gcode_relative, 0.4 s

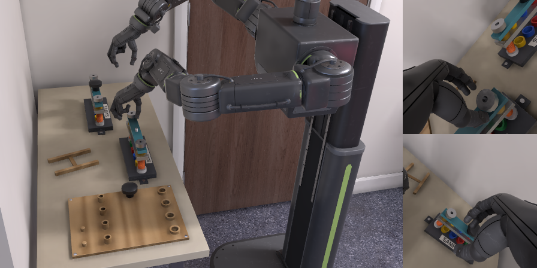R 493 -311 214, 0 0 -100, 100 0 0, 35, tips 13 15 104, 20 63 105, 5 63 105, -8 34 55, -18 33 50. L 508 -158 109, 0 0 -100, -98 22 0, 37, tips 16 -11 105, 20 -61 105, 5 -61 105, -8 -34 56, -18 -33 50. Base. Camera 666 1126 856, -25 -81 -53, -96 27 4

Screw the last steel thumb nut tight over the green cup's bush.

T1 G91 G1 X0.6 Y0.5 Z-0.2 A-0.1 B0.1 C0.0 S35.0
T2 G91 G1 X-27.7 Y-26.1 Z-0.1 A0.0 B0.0 C0.0 S30.1
T2 M100 (thumb) -0.1 -0.2 0.1
M100 (base) 0.1 0.1 0.0
